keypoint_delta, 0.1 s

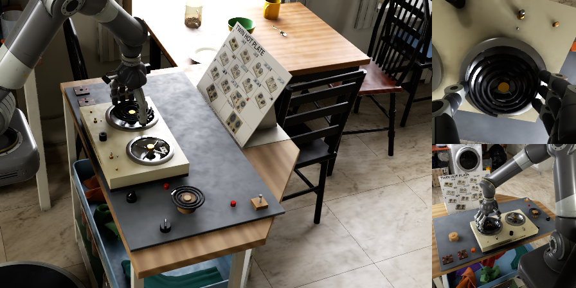R -195 1086 1635, 1 100 1, -54 0 84, 128, tips 0 -77 177, 30 70 179, 0 75 179, -30 68 179. Base. Camera 2050, 5 59 80, 100 -8 0

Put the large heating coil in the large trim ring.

R500500500493500511507500489t500501500i500500501m500500501r500500501
